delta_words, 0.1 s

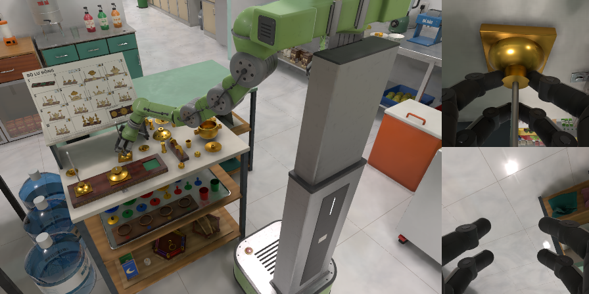R 488 668 1460, -3 97 24, -99 0 -13, 45, tips 18 -31 147, 18 31 147, -18 30 147, -18 -31 147. L -501 852 1099, -55 82 -16, 28 0 -96, 17, tips 19 16 146, 18 -17 145, -18 -5 146, -18 4 146. Base. Camera 901, -2 61 79, 100 3 0

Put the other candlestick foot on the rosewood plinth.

R left 1 open 1t500500500i500500500m500500500r500500500 L right 6 up 26 near 4 ccw 1 close 15t500470483i500541474m500541467r500459466 B500500500
